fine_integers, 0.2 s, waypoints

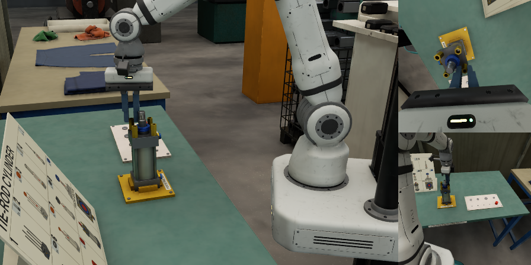R 531 64 190, 0 1 -100, 97 24 0, 12. Base. Camera 229 1040 573, 12 -91 -39, -99 -14 1
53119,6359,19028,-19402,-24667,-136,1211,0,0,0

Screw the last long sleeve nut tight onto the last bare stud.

53170,6311,18951,-25295,-18595,-143,623,88,1,0
